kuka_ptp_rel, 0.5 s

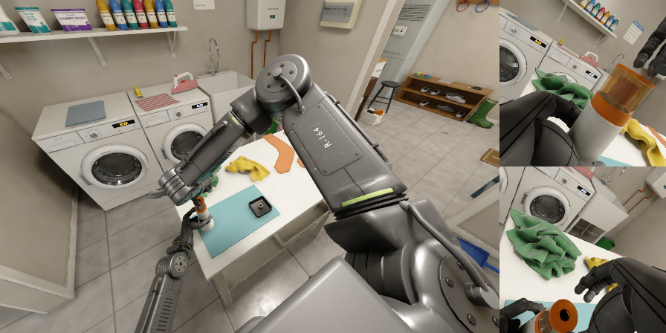R joints 112 17 -131 110 65 -73 133, 513 -96 189, 2 0 -100, 83 -55 2, 41, tips 9 12 104, 21 66 105, 5 65 105, -9 36 48, -19 34 44. L joints 8 2 -33 83 40 -12 45, 517 -98 79, 21 -94 -25, -98 -22 -2, 37, tips 14 -13 104, 21 -62 105, 7 -63 105, -8 -36 49, -18 -34 44. Torso joints 808. Base. Head -33 43. Camera 124 -45 663, 61 -39 -69, -54 -84 0

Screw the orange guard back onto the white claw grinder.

R: PTP_REL {A1 11.65, A2 21.58, A3 -13.22, A4 24.91, A5 -32.90, A6 -0.14, A7 -0.34}
R: GRIP(70.8)
R: SET_thumb({thumb_x 1.1, thumb_y -8.4, thumb_z 1.0})
R: SET_index({index_x -0.5, index_y 9.4, index_z 0.1})
R: SET_middle({middle_x 0.0, middle_y 9.8, middle_z 1.1})
R: SET_ring({ring_x 0.1, ring_y -1.5, ring_z 5.8})
R: SET_little({little_x 0.8, little_y -1.9, little_z 3.6})
L: PTP_REL {A1 -3.12, A2 9.50, A3 0.90, A4 9.91, A5 5.63, A6 -1.24, A7 2.43}
L: GRIP(80.1)
L: SET_thumb({thumb_x -0.5, thumb_y 14.4, thumb_z 0.2})
L: SET_index({index_x -0.1, index_y -14.2, index_z 1.4})
L: SET_middle({middle_x -1.1, middle_y -15.7, middle_z 0.5})
L: SET_ring({ring_x 0.1, ring_y 1.3, ring_z 3.8})
L: SET_little({little_x -0.6, little_y 0.4, little_z 2.9})
